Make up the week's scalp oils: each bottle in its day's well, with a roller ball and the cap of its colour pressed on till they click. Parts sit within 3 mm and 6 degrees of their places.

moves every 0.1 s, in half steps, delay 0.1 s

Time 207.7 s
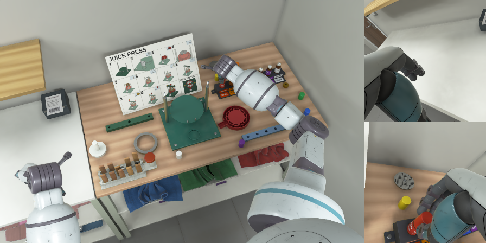C558 R548826524500600501534499594016t522540652i534576654m509576654e620780416 L374779365500600500591500459119t521514652i530370654m506370654e425771252

R498480498t502524492i498487496
Rt502523492i498488496m499489496
R500498498t502523492i498489496m499490496
Rt502522492
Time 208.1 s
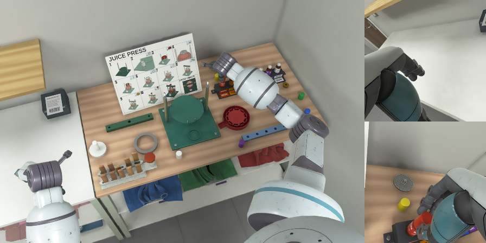C558 R548823524500600501534499594016t521539653i534576654m509576654e620780416 L374778365500600501591500459119t521514652i530370654m506370654e425771252

Rt502523492
hold
hold
hold
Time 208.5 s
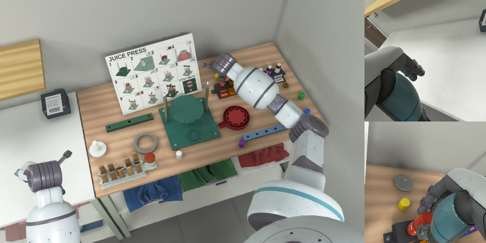C558 R548824524500600500534500594016t521540652i534576654m509576654e620780416 L374778366500600500591500459119t521514652i530370654m506370654e425771252

R500500498
hold
hold
R502514500
R502524498t501518494i498491497m500492497
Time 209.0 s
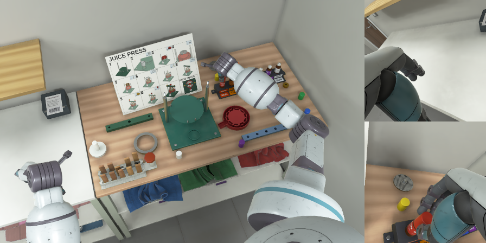C558 R548823524500600501534500594016t521540652i534576654m509576654e620780416 L374778366500600501591500459119t521514652i530370654m506370654e425771252

R500522498t500506498i499497499m500497499
Rt500499500i500501500m500501500
hold
Ri500501500m500501500
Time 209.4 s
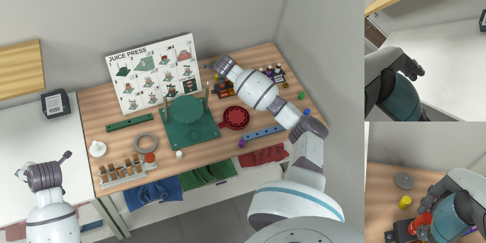C558 R548826524500600500534500594020t521538653i535578654m509578654e620781415 L374778365500600501591500459119t521514652i530370654m506370654e425771252

Rt500499500i500501500m500501500
Rt500497500i500503500m500503500
Rt500493500i500507500m500507500
Rt500493500i499507500m500508500
Rm500505500
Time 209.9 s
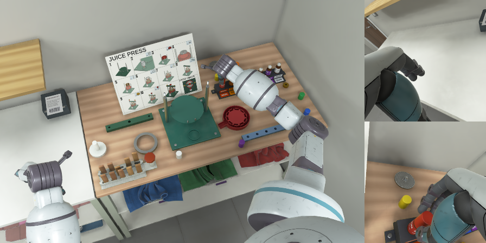C558 R548827524500600500534500594026t521535653i535581654m509581654e620781415 L374778365500600500591500459119t521514652i530370654m506370654e425771252

Ri499501500m500501500
hold
R500498500t500498500i500502500m500502500
R500488500t500495500i500505500m500505500e506488504
R502474502
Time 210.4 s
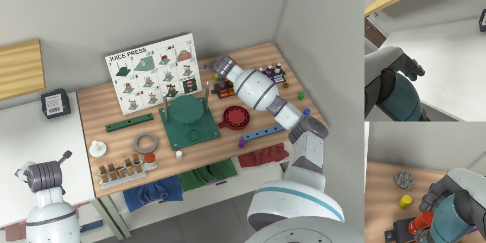C558 R548826524500600500534500594037t521529653i534587654m509587654e620780416 L374778365500600501591500459119t521514652i530370654m506370654e425771252

R502456510
R504448522498498500500
R504458544494498502500
R502478562492498502500
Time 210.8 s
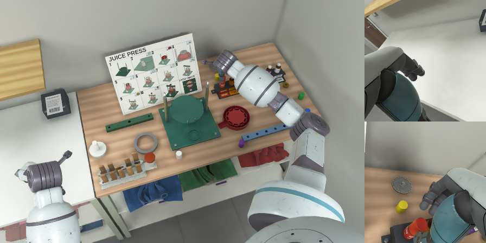C558 R549819526500600500534500594045t521525653i533591654m509591654e620777418 L374778365500600500591500459119t521514652i530370654m506370654e425771252

R490498568490498504500
R478508566490498504500
R474524550490496504500
R480542534492496504500
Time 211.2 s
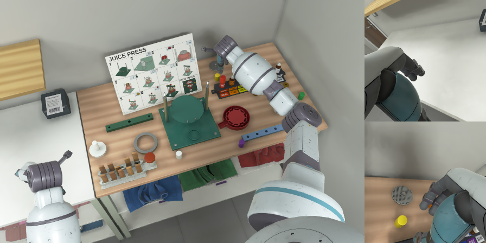C558 R547817538498600493532508594045t521525653i533591654m509591654e610771425 L374778366500600500591500459119t521514652i530370654m506370654e425771252

R486562518492498504500
R494570510492498504500
R496564506494498502500
R498548504496498500500
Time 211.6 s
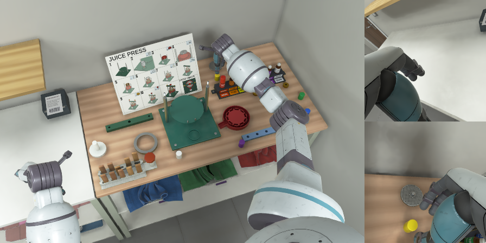C558 R544829542495599485529516594045t521525653i533591654m509591654e599773427 L374778365500600500591500459119t521514652i530370654m506370654e425771252

R498528500
R500516498
hold
hold
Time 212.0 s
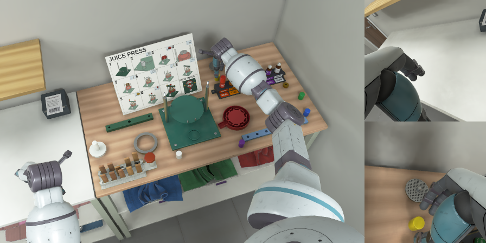C558 R544835542496599483529517594045t521525653i533591654m509591654e598775427 L374778365500600500591500459119t521514652i530370654m506370654e425771252

hold
hold
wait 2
R498500502
hold
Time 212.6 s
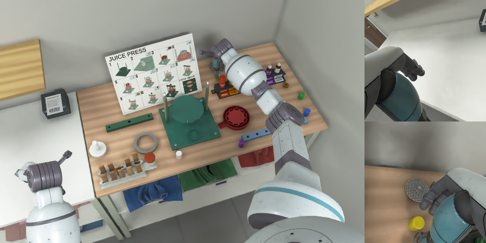C558 R544835543496599484529517594045t521525653i533591654m509591654e597775427 L374778365500600500591500459119t521514652i530370654m506370654e425771252

hold
hold
R500518500
R500536500500500502500
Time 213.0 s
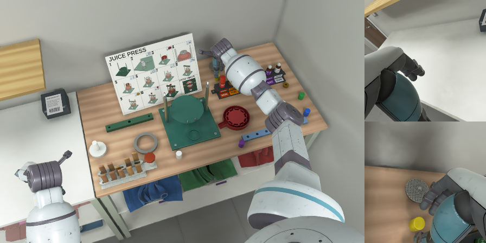C558 R543835543496599484529517594045t521525653i533591654m509591654e597775427 L374778365500600501591500459119t521514652i530370654m506370654e425771252

R500546498
R498540500
R498524500
hold
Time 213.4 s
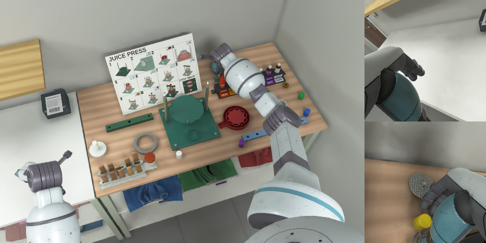C558 R543844543495598483529517594045t521525653i533591654m509591654e595778426 L374778366500600500591500459119t521514652i530370654m506370654e425771252

hold
Rt500501500i500499500m500499500
Rt500505500i500495500m500496500
R500502500t500508500i500492500m500492500
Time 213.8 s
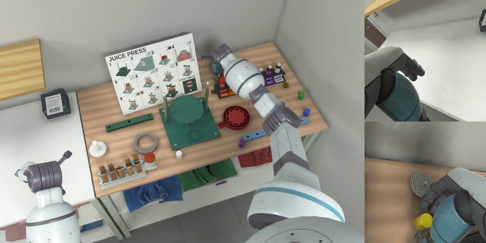C558 R543843543495599484529517594043t521527653i533589654m509590654e595778426 L374778365500600501591500459119t521514652i530370654m506370654e425771252

Rt500511500i500490500m500490500
Rt500509500i500489500m500489500
Rt500509500i500495500m500496500
Rt500501500i500495500m500496500
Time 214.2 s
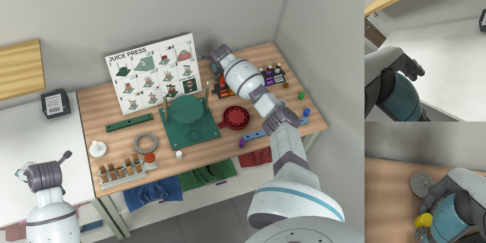C558 R543843543495599484529517594022t521536653i534578655m509579654e595778426 L374778365500600500591500459119t521514652i530370654m506370654e425771252

Ri500498499m500499499
Rt501509497i499494498m500494498
Rt503519494i498491497m500491496
Rt503521493i498491497m500491496
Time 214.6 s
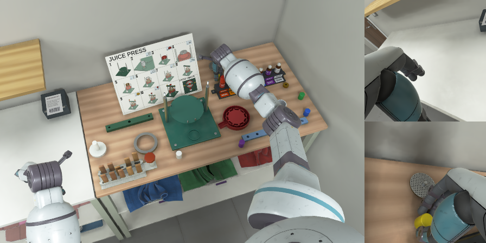C558 R543843543495599484529517594018t521538652i533577654m509577654e595778426 L374778365500600500591500459119t521514652i530370654m506370654e425771252

Rt502520494i499489497m499490496
hold
hold
hold
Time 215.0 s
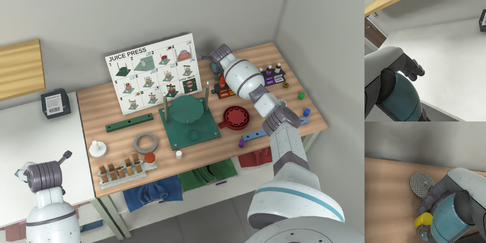C558 R543843543495599484529517594017t521539652i534576654m508577654e595778426 L374778365500600501591500459119t521514652i530370654m506370654e425771252

R500486500
R502466500e516482506
R512434496500498500500
R526412490500496500500
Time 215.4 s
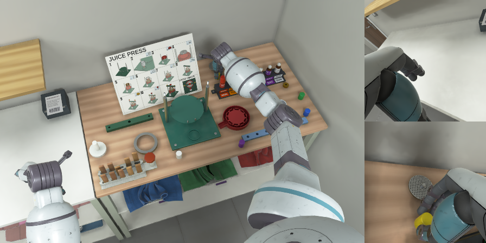C558 R544837543495599484529517594017t521539652i534576654m508577654e598775426 L374778366500600500591500459119t521514652i530370654m506370654e425771252

R542400484500496500500
R556400480498494500500
R568408476498494500500e562490484
R576416474498494500500e558506476
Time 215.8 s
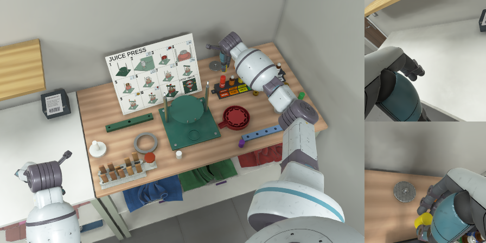C558 R554817539496599484525516595017t521539652i534576654m508577654e612769425 L374778365500600501591500459119t521514652i530370654m506370654e425771252

R582438470498496500500
R582454472498496500500
R568480476498496500500
R550500482
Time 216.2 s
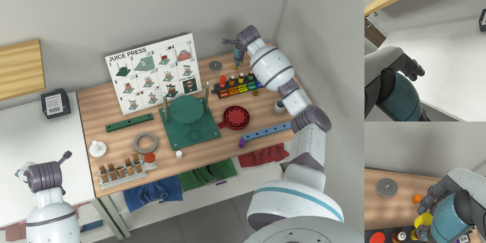C558 R569807534495599484522516596017t521539652i534576654m508577654e623772419 L374778365500600501591500459119t521514652i530370654m506370654e425771252

R530516490
R512514496
R502508500
hold
